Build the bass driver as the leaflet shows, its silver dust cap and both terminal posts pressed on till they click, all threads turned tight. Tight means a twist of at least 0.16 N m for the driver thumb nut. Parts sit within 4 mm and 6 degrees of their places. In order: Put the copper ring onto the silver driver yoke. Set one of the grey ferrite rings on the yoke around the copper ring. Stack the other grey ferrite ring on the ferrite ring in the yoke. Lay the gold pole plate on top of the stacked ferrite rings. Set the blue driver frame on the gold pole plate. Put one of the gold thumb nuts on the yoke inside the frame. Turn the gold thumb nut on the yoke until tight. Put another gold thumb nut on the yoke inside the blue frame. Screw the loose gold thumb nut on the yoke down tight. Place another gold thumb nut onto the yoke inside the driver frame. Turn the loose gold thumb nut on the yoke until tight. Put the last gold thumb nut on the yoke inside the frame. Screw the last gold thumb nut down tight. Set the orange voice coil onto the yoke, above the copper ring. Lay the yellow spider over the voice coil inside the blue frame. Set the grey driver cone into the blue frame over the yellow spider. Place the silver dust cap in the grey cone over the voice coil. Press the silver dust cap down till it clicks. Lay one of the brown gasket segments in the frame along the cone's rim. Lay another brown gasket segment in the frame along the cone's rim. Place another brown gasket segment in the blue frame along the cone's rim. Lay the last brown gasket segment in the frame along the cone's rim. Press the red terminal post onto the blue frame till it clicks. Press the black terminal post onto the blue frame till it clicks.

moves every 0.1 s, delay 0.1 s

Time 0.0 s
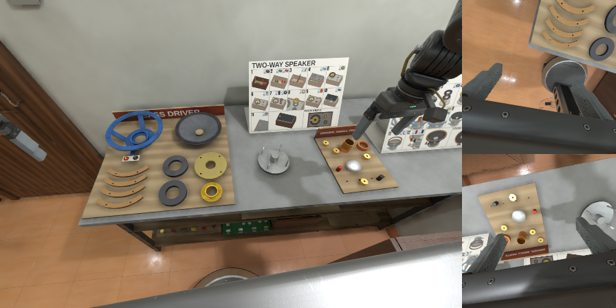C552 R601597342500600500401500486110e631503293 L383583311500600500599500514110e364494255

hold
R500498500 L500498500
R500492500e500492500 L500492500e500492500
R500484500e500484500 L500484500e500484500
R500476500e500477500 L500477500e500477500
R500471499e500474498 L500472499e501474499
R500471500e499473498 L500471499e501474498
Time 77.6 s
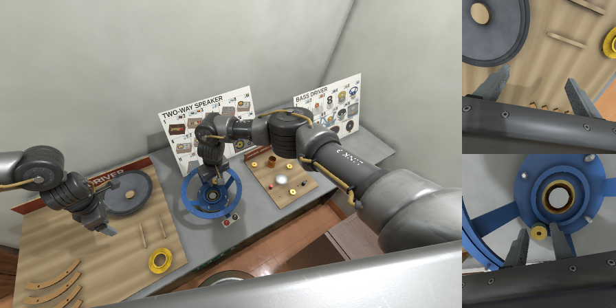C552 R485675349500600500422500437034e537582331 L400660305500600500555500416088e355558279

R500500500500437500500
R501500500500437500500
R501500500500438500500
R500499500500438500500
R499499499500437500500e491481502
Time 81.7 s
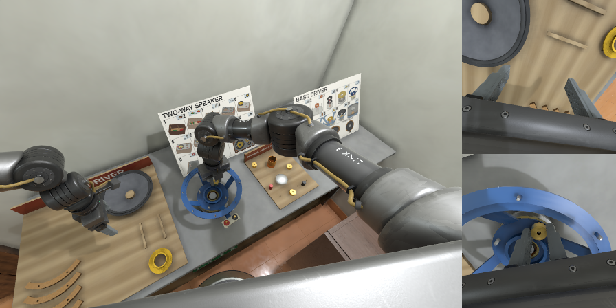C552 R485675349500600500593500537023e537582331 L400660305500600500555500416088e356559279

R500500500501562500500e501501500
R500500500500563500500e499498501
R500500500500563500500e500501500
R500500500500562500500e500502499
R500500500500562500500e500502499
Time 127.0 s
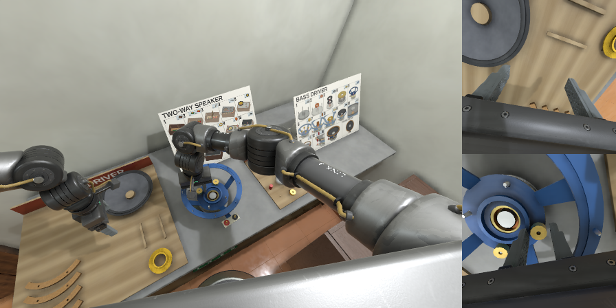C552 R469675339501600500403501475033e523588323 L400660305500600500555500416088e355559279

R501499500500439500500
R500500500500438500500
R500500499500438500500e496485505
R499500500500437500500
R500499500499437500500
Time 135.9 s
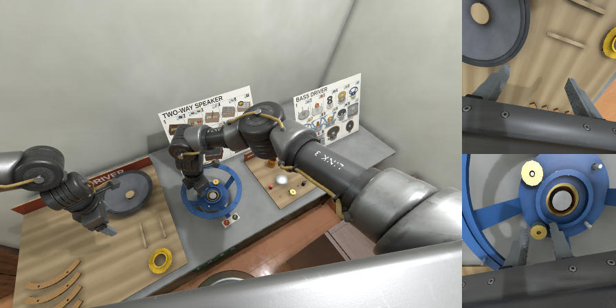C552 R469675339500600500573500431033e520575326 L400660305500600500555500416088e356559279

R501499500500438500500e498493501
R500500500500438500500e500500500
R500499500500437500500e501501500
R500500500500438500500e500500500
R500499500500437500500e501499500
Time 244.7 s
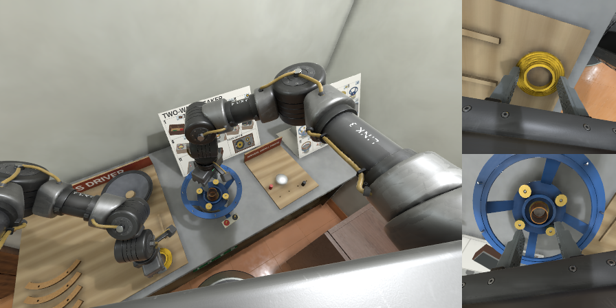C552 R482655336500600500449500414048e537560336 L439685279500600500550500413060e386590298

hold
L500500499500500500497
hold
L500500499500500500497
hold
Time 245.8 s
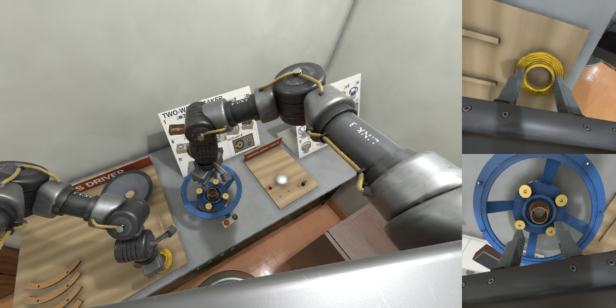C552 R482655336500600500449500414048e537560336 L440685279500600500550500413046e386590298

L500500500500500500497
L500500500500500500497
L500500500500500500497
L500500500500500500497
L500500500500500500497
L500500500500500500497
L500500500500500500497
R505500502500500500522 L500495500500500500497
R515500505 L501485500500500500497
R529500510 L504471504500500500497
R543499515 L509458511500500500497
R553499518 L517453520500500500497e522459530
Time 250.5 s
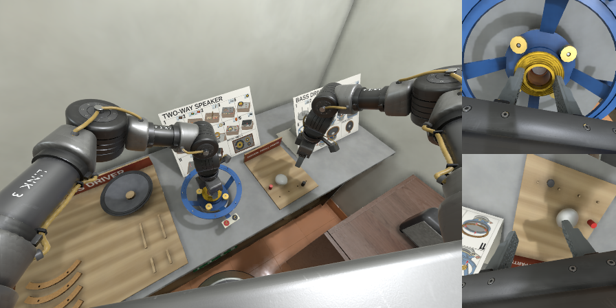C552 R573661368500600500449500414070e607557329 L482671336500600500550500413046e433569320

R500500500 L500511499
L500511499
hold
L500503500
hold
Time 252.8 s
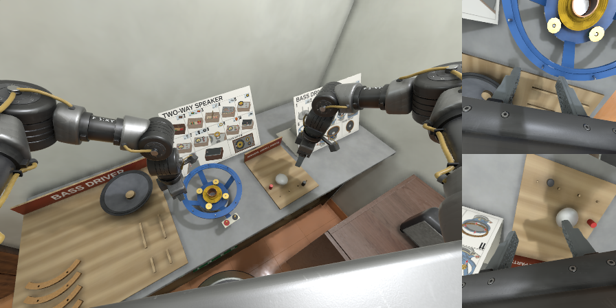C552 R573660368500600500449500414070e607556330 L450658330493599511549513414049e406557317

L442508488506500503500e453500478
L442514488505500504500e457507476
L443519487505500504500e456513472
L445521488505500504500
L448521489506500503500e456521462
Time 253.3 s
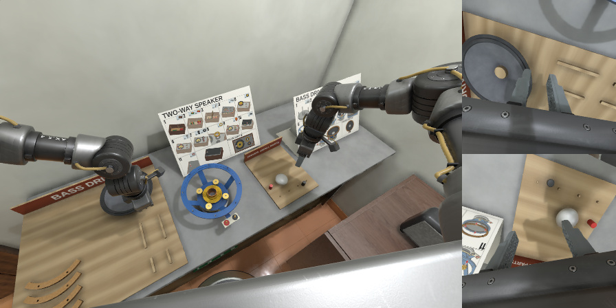C552 R573660368500600500449500414070e607556330 L422664324488597521548524416026e383559306

L456518490505500503500e460521463
L466514492504500502500e471515470
L480507496
hold
hold
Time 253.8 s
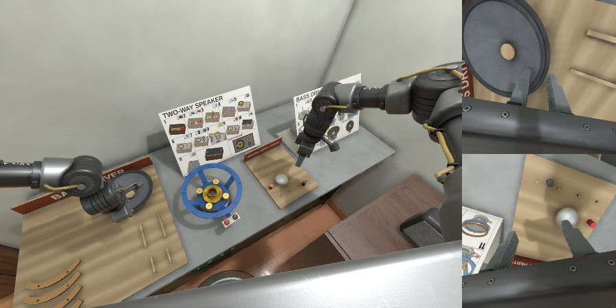C552 R574660368500600500449500414070e607556330 L406670321485595527547531417026e368566292

L501500500
hold
L500502500
L500509500
L500518501
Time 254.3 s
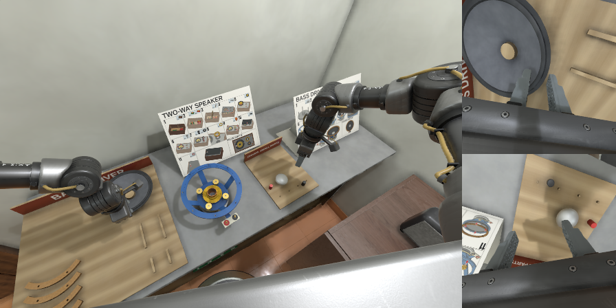C552 R573660368500600500449500414070e607556330 L405671320485595527547531417026e367566292

L500521501
L500518500
L500511500
hold
hold
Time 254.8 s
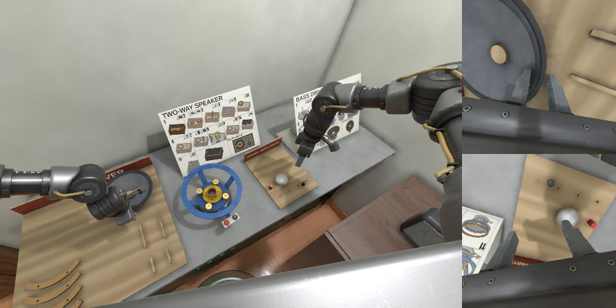C552 R573660368500600500449500414070e607556330 L405679321485595526547531417026e368572291

L500499500500500500496
hold
L500500500
L500500499500500500496
hold
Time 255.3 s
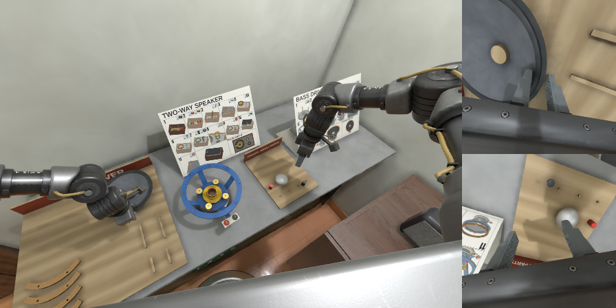C552 R573660368500600500449500414070e607556330 L405678321485595526547531417018e368572291

L500500500500500500496
L500500500
L500500500500500500496
hold
L500500500500500500496
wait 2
L501490500
L503480500500501500500
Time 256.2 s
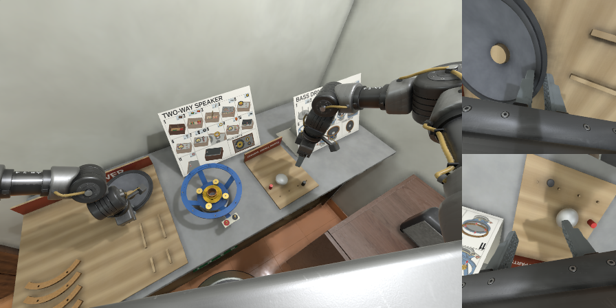C552 R573660368500600500449500414070e607556330 L405678321485595527547531417017e368572291

L510466500500503500500e502477508
L519460498500506500500e506473513
L531458497499509500500e517473521
L541462496499511500500e525477527
L547466496499513500500e532477532
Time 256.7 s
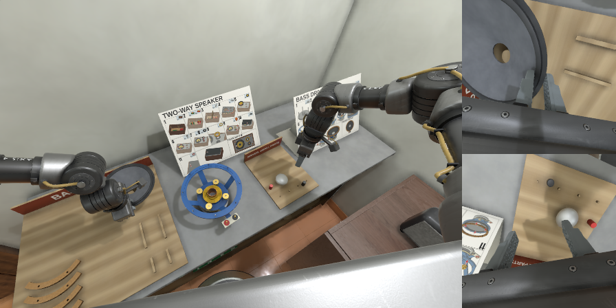C552 R573660368500600500449500414070e607556330 L412664320487595527542530414017e370562295

L549468495499514500500
L550471495499515500500
L552474494499515500500
L554479495500516500500e552482528
L556483494500516500500e560478528
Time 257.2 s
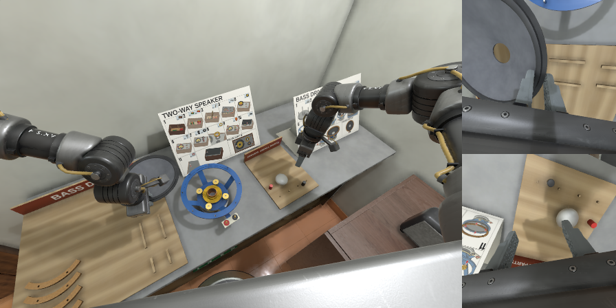C552 R573660368500600500449500414070e607556330 L435649317494596528521529407017e388552310

L557489495500516500500e562481524
L558495494500516500500e559490518
L558500494501517500500e556502514
L555507494501517499505e549511511
L545519495501514499500
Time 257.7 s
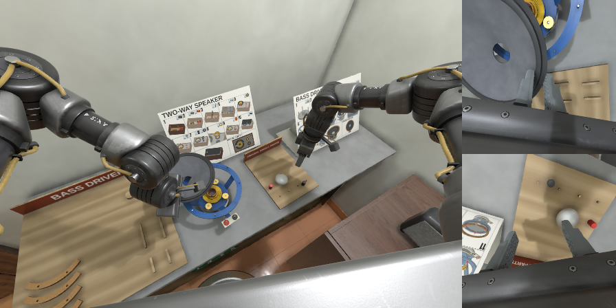C552 R573660368500600500449500414070e607556330 L462644315501596529494529405017e416546320

L533531496501510499500
L519530499
L507523500501502500500
L500513500
L499505499
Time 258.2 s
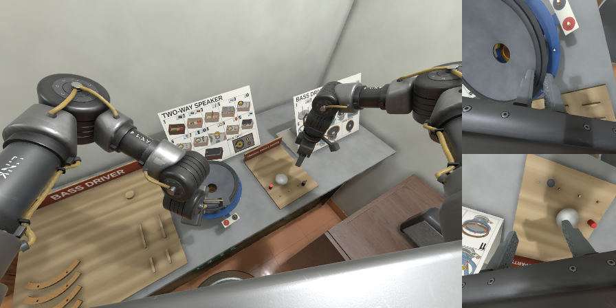C552 R573660368500600500449500414070e607556330 L477655313506595530480530407016e428558321

hold
hold
hold
L499502501498500500500
L499504502496500499500
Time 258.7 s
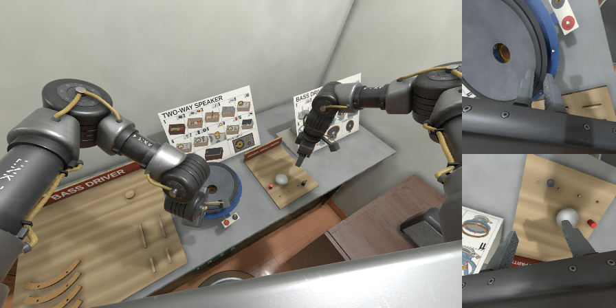C552 R573660368500600500449500414070e607556330 L477657313506595530480531407016e428560321

L499506502
L499506501
L499507500500500500500
L500507500
L500506499
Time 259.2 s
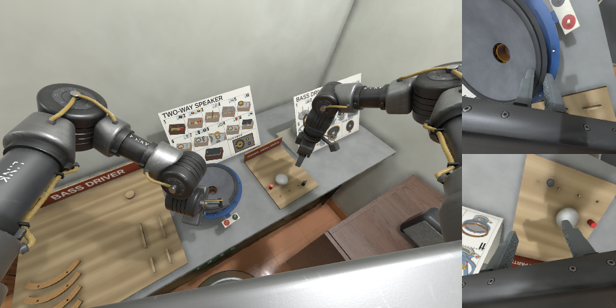C552 R573660368500600500449500414070e607556330 L477659314507596526480527406016e425562321

L500505499
hold
hold
L500500500
hold
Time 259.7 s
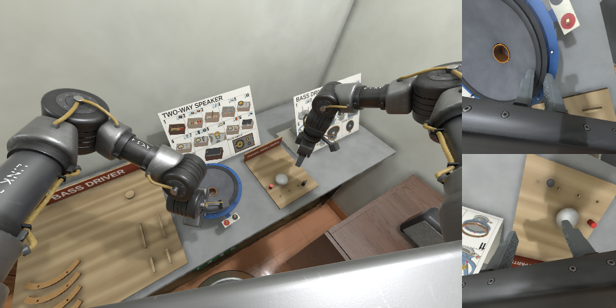C552 R573660368500600500449500414070e607556330 L477661313507596526480527406016e425564320

hold
R494505497 L500500500500500500510
R488512493 L500500500500500500508
R479522488
R475528485
R472531483
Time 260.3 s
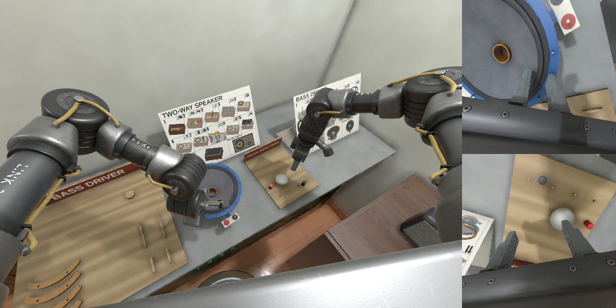C552 R568666365500600500449500414070e605559331 L477661314506596526480527406024e425564321

R472530483 L499498500
R477524486 L499491500
R484516490 L500482500
R492508496 L500478499
L501479499e506478501
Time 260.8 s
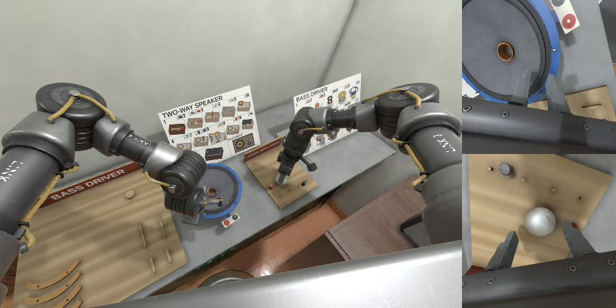C552 R557677358501600500449500414070e598569332 L477657314507596527480527406024e425561321

L500486500e503484501
hold
hold
hold
L500500500
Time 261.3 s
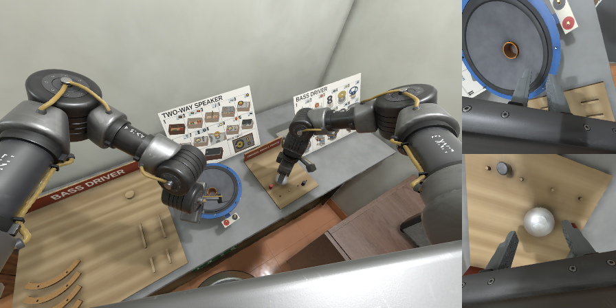C552 R557677358500600500449500414070e597569332 L477653314506596526480527406024e426555321

R500504499e497500501
R500513500
R500519500
R500520500
R500514500
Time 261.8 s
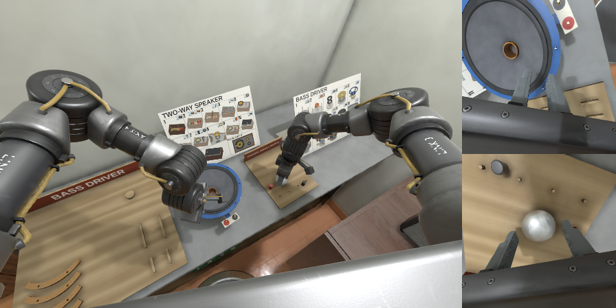C552 R557683358500600500449500414070e595572333 L477653314506596526480527406024e426556322

R500508500
L500500499
hold
R500499499500500500497
hold
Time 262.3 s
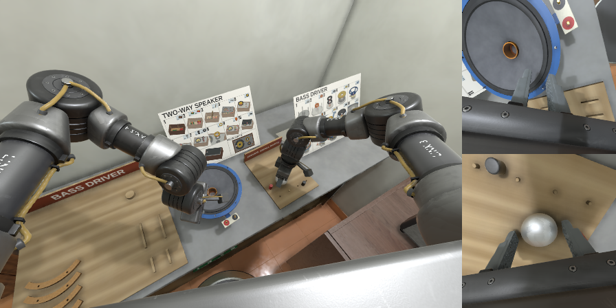C552 R557686359500600500449500414070e594575332 L477653314506596527480527406024e426556322

hold
R500500500500500500497
hold
R500500500500499500497
hold
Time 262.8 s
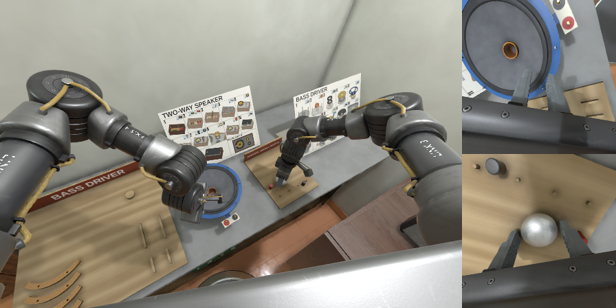C552 R557685358500600500449500414061e594574332 L477653314506596526480527406024e426556321

R500500500500500500497
hold
R500500500500500500497
hold
R499500500500500500497
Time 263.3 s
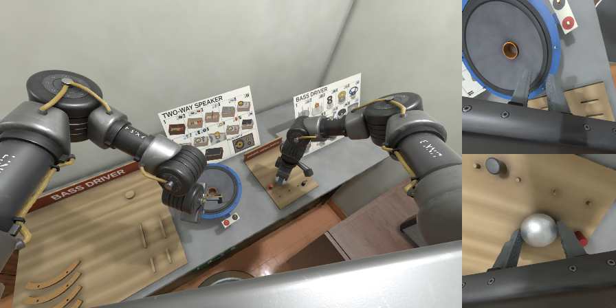C552 R557686358500600500450500414055e594574332 L477653314506596526480527406024e426556321

hold
R500500499500500500497
R500500499500500500497
R500500500500500500497
R500500500500500500497
R500500500500500500497
R500500500500500500497
R500498500500500500497 L500498500500500500503
R499490500500500500497 L498491499
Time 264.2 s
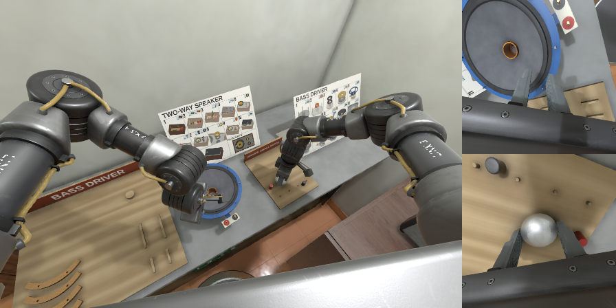C552 R557686358500600500450500414055e594574332 L477653314506596526480527406024e426556321

R497480499500500500497 L493484498499499500500
R490468497 L477486494498495500500
R481460494500500500497e499474506 L461493488496492499500
R467460492e488474509 L449501485496490498500
R457464489 L445506484495490498500
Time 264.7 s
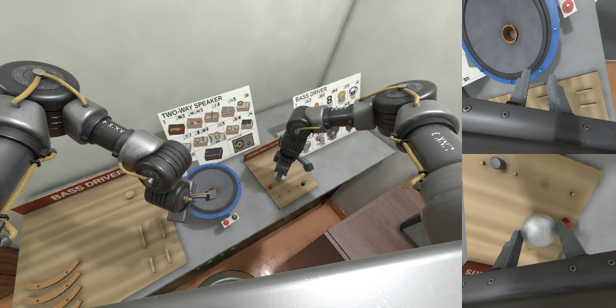C552 R552673357500600501450500414055e595568333 L466648311505597524487524404027e418551321

R451469488499500500497 L444508483495489499500
R451471487499500500497 L445508482495489499500
R450474487500500500500 L446507480495489499500e439504469
R450477486e461489508 L448507477495489499500
R446481485500500500497e455490507 L447507474495489500500
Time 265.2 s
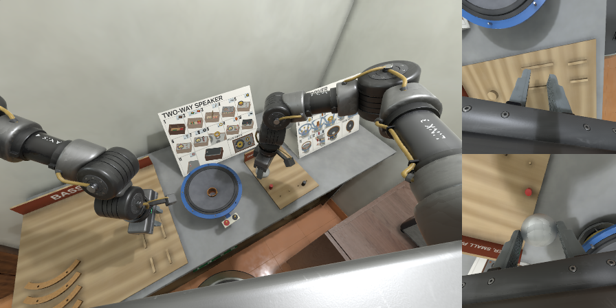C552 R529658351500600500450500414055e583559338 L440651302504599517505516402027e389554310

R445486485e451493505 L448507472496490500500
R445494485 L451508469496490500500
R444497486 L453506467496490500500e447511443
R445501485500500500497 L456506465496490500500e451514436
R446504485 L456506462496491500500e455509431
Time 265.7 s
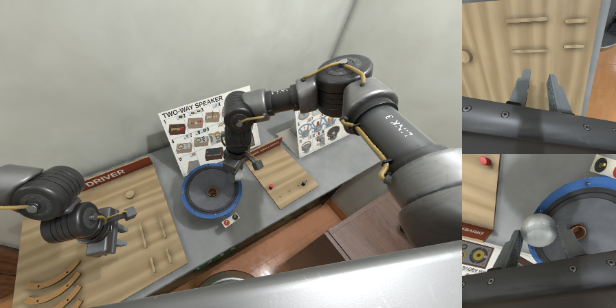C552 R503654345500600500450500414055e560558340 L417655288502599510523509403027e363557288

R453508487 L457506460496491500500
R462513489 L458507460496491500500
R477516494500500501497 L459506460496491500500e474501422
R490518497500500501497 L459505460497491501500e480499420
R498512500 L461505461497491501500
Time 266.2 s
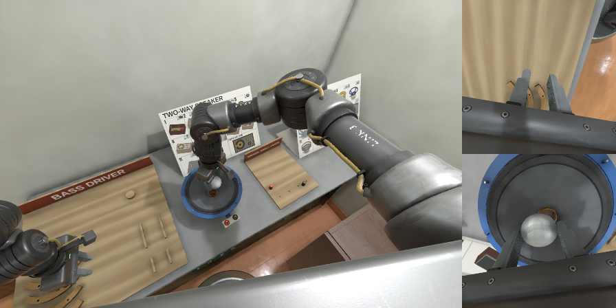C552 R485659340500600500450500414055e539563336 L396658269502600504537503407027e344560254

R500505500501500500497 L464505464497492501500
R500500500501500500497 L472504473497494501500
R501500500500500500497 L480502481498496501500
L490501491
hold
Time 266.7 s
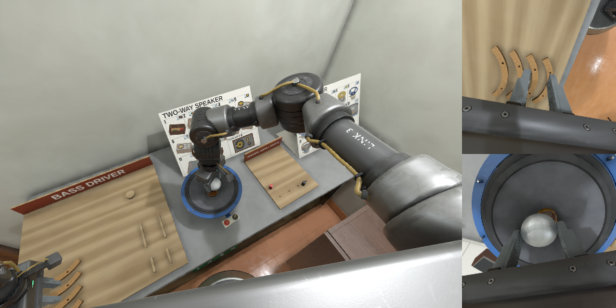C552 R484661340500600501450501414055e538565336 L382660256500600500547500412027e340557226

hold
R500500500500500500497
hold
R498504497500500500497
R496512492
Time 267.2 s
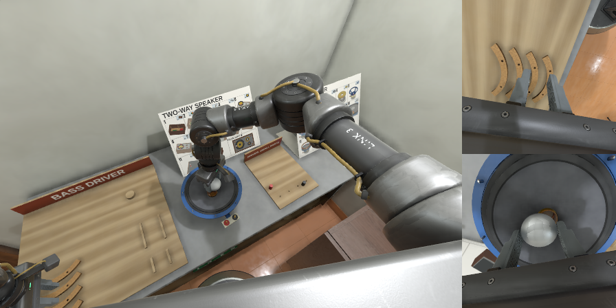C552 R484662340500600500450500414055e538565336 L381660255500600500547500412027e340557224

R495518489500500500497
R495519491500500500497
R498515495500500500497
hold
hold
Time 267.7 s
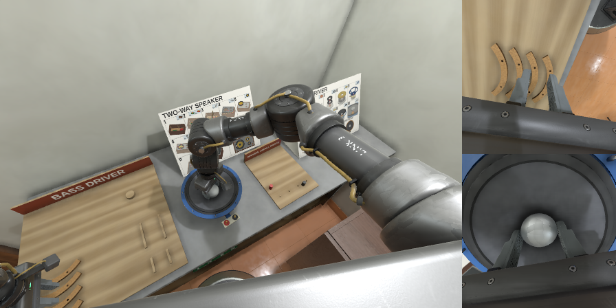C552 R482669336500600500450500414055e535571334 L381660255500600500547500412027e340557224

hold
hold
R499499500500500500490
R499499500500500500504
hold
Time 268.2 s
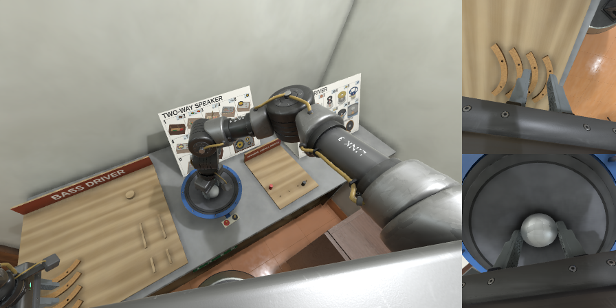C552 R482669336500600500450500414054e535571334 L381660255500600500547500412027e340557224

hold
hold
R501499500
R501494500
R501489500
R500486499
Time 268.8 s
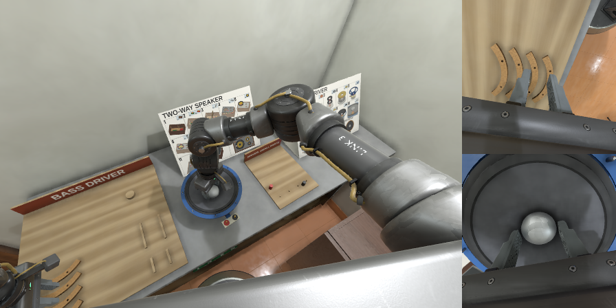C552 R482668336500600500450500414059e535571334 L381660255500600500547500412027e340557224

R500488499
R500492500
hold
hold
R500500500500500500460
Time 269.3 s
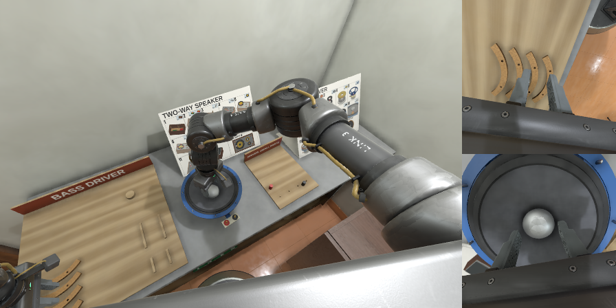C552 R482664336500600500450500414059e536568335 L381660255500600500547500412027e340557224

R500500500500500500460
R500500500500500500460
R501500499500500500473
hold
R500500500
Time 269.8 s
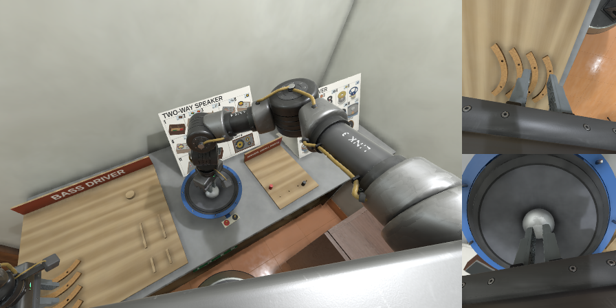C552 R482664336500600500450500414013e536568335 L381660255500600500547500412027e340557224

R500501500
R500505500
R500510500e498505498
R500513500e498505498
R500513500
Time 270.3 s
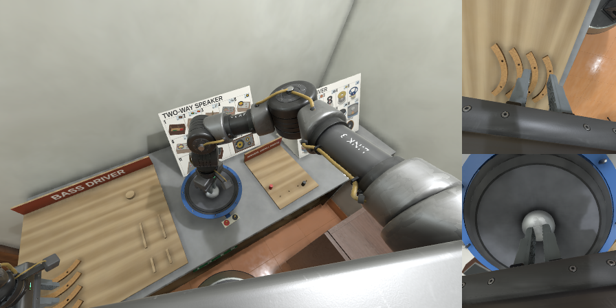C552 R482666336500600500450500414013e536569335 L381660255500600500547500412027e340557224

R501512500
R501515500
R501516500
hold
hold
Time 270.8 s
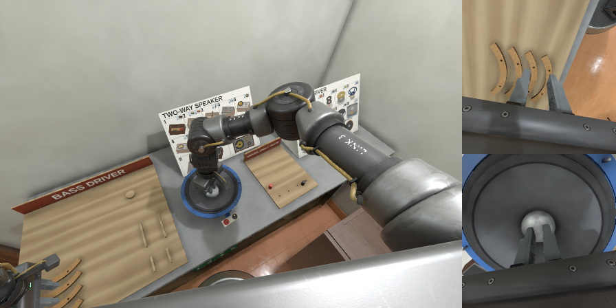C552 R482667337500600501449501414013e535570336 L381660256500600500547500412027e340557225

R501511500 L494507500
R501507500 L488514496
R501503500 L480524490
R501500500 L474530485
L471534483
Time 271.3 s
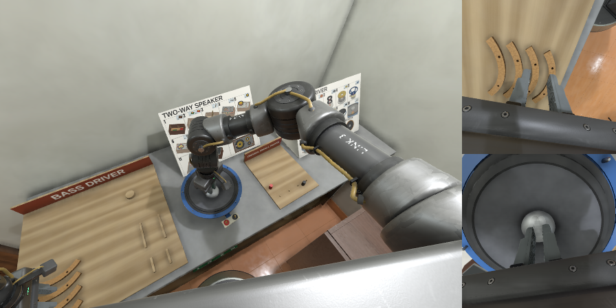C552 R482667336500600500450501414013e535569334 L376666252500600500547500412027e340557221

L472532483
L478525487
L485517490
L493509495
R501499500
